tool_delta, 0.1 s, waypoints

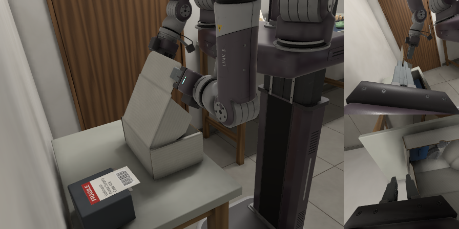R -91 303 874, -46 84 -28, 48 -3 -88, 25. L -6 230 656, -46 0 89, 74 55 39, 2. Base. Camera 1346, -4 46 89, 100 8 0

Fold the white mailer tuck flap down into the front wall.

R490480483497515454521 L494535501500499554501 B500500500
